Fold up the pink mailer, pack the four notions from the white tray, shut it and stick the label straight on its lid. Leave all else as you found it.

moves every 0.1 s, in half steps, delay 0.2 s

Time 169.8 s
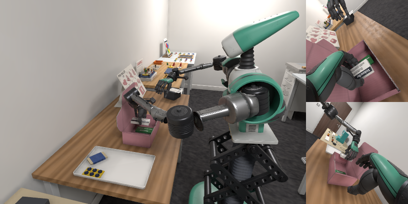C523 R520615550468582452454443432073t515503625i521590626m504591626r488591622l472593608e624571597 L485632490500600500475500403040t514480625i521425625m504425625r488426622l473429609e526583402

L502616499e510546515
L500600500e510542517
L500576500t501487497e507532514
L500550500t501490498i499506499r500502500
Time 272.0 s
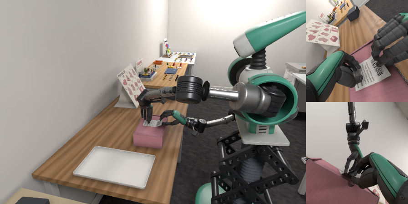C523 R518636500413544524458410512016t515532625i521562625m504562625r488562622l472564610e641640529 L495639505499600501490501400018t515470624i521437625m505437625r488438621l472435609e533559418

R512486507499500494500 Lm499499501
R521478516497498490500t500496500i500504500m500503500r500504500l500504500 Lt499505501
R524478531497494488500
R521482552499490489500t500497500i500503500m500503500r500503500l500503500 Lm500500501
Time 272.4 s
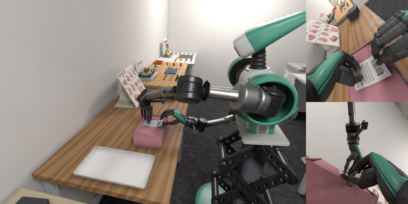C523 R519635500414545524456411512018t515530625i521563625m504564625r488564622l472566610e643640529 L495639504499600500490500400016t515469625i521438625m504437626r488438621l472435609e533559418

R517486576498484492500t500497500i500503500m500503500r500503500l500503500 L501530493t500505500
R515488595499480494500t500497500i500503500m500503500r500503500l500503500
R514492607498480496500t500496500i500504500m500504500r500504500l500504500 Lm500500501
R516494610498482496500 Lt501504501
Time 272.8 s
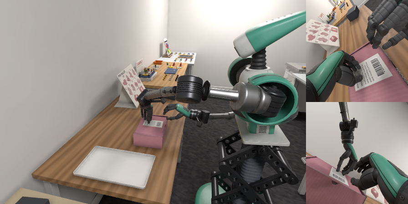C523 R525630512416552515449414509026t515526625i521568625m504567625r488568622l472570610e653635542 L495639504499600500490500401017t514469625i521438625m504437625r488438621l472435609e533559418

R517498612499488498500t500496500i500504500m500504500r500504500l500504500
R517498612500492500500i500502500 Lt501503501i500499500
R516502610500494500500t500495500i500504500m500504500r500504500l500504500e548466516
R513502594500494500500e540488487 Lt501503501
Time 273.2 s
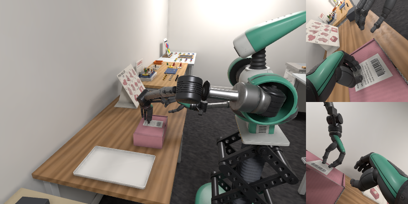C523 R528629530415553505447415503033t515523625i521571625m504571625r488572622l472574610e660626558 L495639505499600501490501401017t514470624i521439625m504438625r488438621l472435609e533559418

R507504555e523500480 Lt501502501
R501504520e508502489 L500530491m500500501
Re501502497
Re500502500
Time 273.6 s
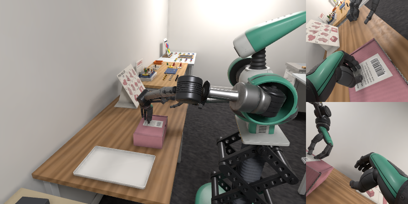C523 R532629547415553501447415500042t515519625i521575625m504575625r488576622l472577610e667621558 L495639505499600501490501401017t514469624i521438625m504437625r488438621l472435609e533559418

Re500500500 L501530493t501502501
R496502500499500498500e500500500
Lt502501501m500501501
hold
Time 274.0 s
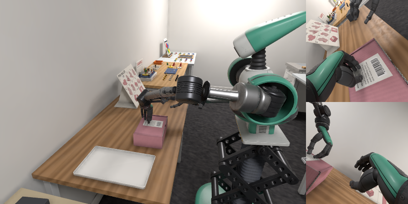C523 R532629547415553502447415500042t515518625i521575625m504575625r488576622l472577610e667622558 L495639505499600501490501401017t515469624i521438625m504437625r488438621l472435609e533559418

L503530492
L522516487
L548502479498502496500
L568500475497502495500m500500501
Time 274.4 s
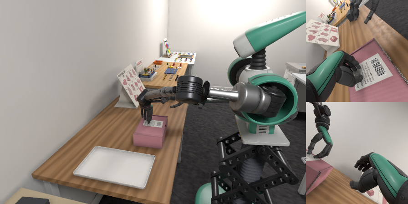C523 R532629547415553502447415501042t515518625i521575625m504575625r488576622l472577610e667622558 L495639504499600500490500401016t514469625i521438625m504437625r488438621l472435609e533558417

L571506476
L552516483t500500499
L525526492t499499499
L507528496m500498501
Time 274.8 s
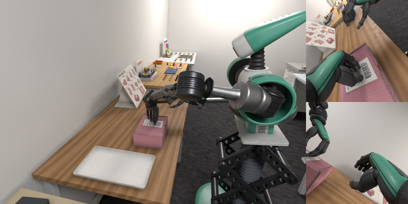C523 R531629547415553502447415501042t515518625i521575625m504575625r488576622l472577610e667622558 L506639501501600499489499401016t516470625i521438625m504439626r488438621l472435609e534553412

Lm501497502
R496502502 Lt501498500
Lm500496502
Lt501497500m500495502
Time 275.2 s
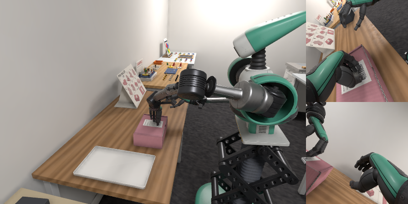C523 R531629547415553502447415501042t515518625i521575625m504575625r488576622l472577610e667622558 L508639500500600500489500401016t514470624i521438625m504441625r488438621l472435609e535552411

Lm500494502
L503522496t502497500
Lt502497500m500494502
L504520498m500494502
Li500501501
Lt503497500m499494503
Lm499494503
L503520496
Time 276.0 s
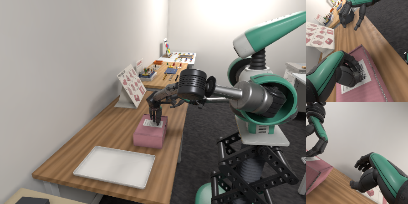C523 R531629547415553502447415501042t515518625i521575625m504575625r488576622l472577610e667621558 L508639500500600500489500401016t514469625i521438626m504438625r488438621l472435609e535552411

Li500499500
L498498501500500500500
L499472498497500499500i500498500m500494503
L501440493t500501500m500494502r500499500
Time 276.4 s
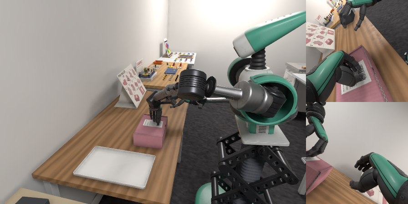C523 R531629547415553502447415501042t515518625i521575625m504575625r488576622l472577610e667621558 L509639500500600500489500401014t516467624i521439626m504438625r488438621l472435609e535552411

L500422473t499504500i500497500m500499499r500497500l500498500
L499426453t498502500i501500500m500504498r500499500l500499500
L497446439t499506500i500496500m500500498r500496500l500496500
L495470436t499502500i500499500m500502499r500499500l500499500
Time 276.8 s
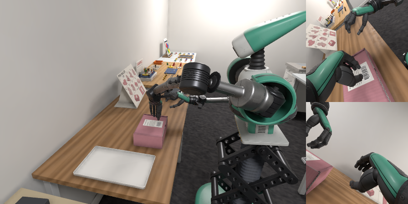C523 R531629547415553502447415501042t515518625i521575625m504575625r488576622l472577610e667621558 L509626496500600499489499401020t516469624i521436626m504433627r488436621l472434609e538543405

L494484434t500507500i500494500m500495500r500494500l500494500
L495488436t500501500i500499500m500499500r500499500l500499500e514510437
L497486435t500506500i500494500m500494500r500494500l500494500e516514437
L497488435t500501500i500499500m500500499r500499500l500499500e516518441
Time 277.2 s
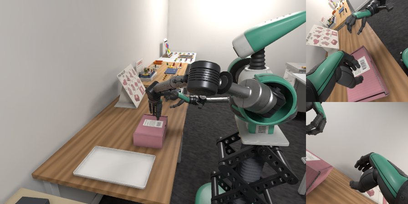C523 R531629547415553502447415501042t515518625i521575625m504575625r488576622l472577610e667621558 L508621484501600500489500401026t515474624i521433626m504433626r488432622l472430609e540541396

L496488433t500506500i500494500m500494500r500494500l500494500e520516441
L497490435t500501500i500500499m500499500r500499500l500499500e523524438
L495488436t500506500i500494500m500494500r500495500l500494500e524522444
L497488435t500501500i500499500m500499500r500499500l501500500e526516449
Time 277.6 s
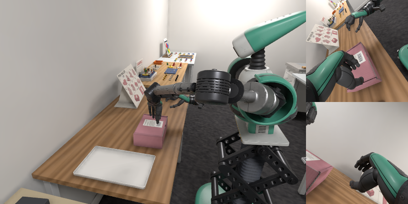C523 R531629547415553502447415501042t515518625i521575625m504575625r488576622l472577610e667621558 L507619471501600499489500401034t515478624i521429626m504429625r488428622l472426609e544544383

L495486436t500506500i500494500m500494500r500494500l500494500e527518451
L496488437t500507500i500494500m500494500r500494500l500494500e527528451
L498492454r500494500
L498498479
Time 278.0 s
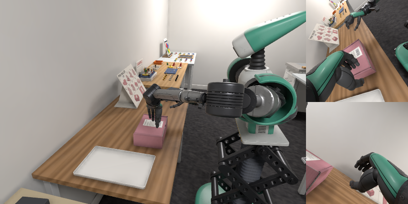C523 R531629547415553502447415501042t515518625i521575625m504575625r488576622l472577610e667621558 L507616456501600500489500401046t515483625i521423625m504423625r488422622l472420609e551550369

Lt500501500
hold
hold
hold
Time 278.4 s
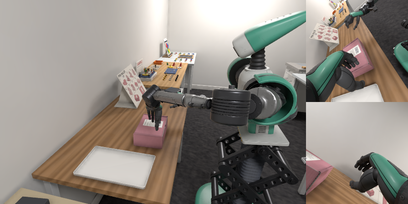C523 R531629547415553502447415501042t515518625i521575625m504575625r488576622l472577610e667622558 L506616453501600499489499401052t515487624i521420626m504420625r488419622l472417609e552551367

hold
hold
hold
hold
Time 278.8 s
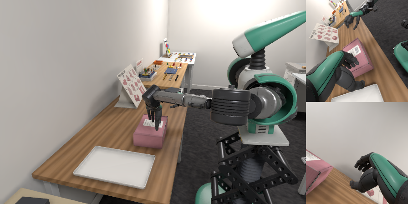C523 R531629547415553502447415501042t515518625i521575625m504575625r488576622l472577610e667622558 L506616453501600499489499401052t515487624i521420626m504420625r488419622l472417609e552551367

hold
hold
hold
hold
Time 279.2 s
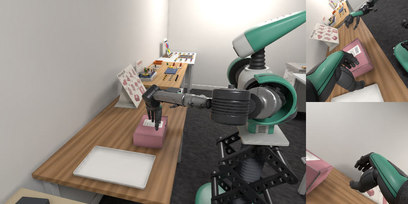C523 R531629547415553502447415501042t515518625i521575625m504575625r488576622l472577610e667622558 L506616453501600499489499401052t515487624i521420626m504420625r488419622l472417609e552551367

hold
hold
hold
hold
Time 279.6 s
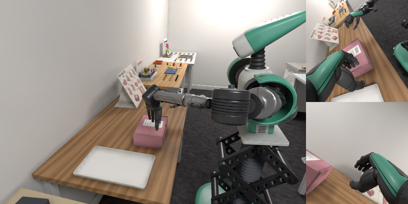C523 R531629547415553502447415501042t515518625i521575625m504575625r488576622l472577610e667622558 L506616453501600499489499401052t515487624i521420626m504420625r488419622l472417609e552551367

done
